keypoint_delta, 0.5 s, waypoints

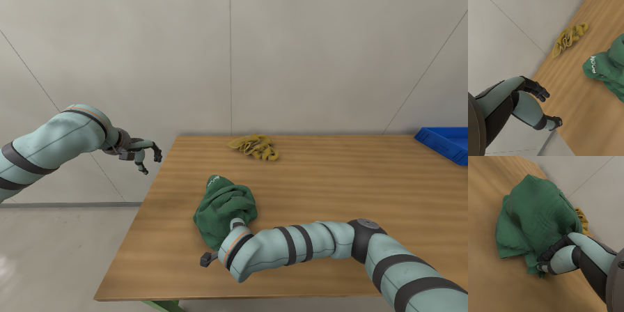R 7 505 219, 0 100 2, 3 -2 100, 0, tips 12 33 105, 18 42 106, 2 41 103. L -253 323 358, 0 100 0, -26 0 -97, 44, tips 13 -11 105, 18 -68 105, 4 -68 105. Base. Head 0 28. Camera 525, 0 63 78, 100 0 0

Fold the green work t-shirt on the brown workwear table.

R513452509498501497496501497t505532483i497479489m502493496 L500500500501500505499500496t500499500i500500500m500500500 B500500500
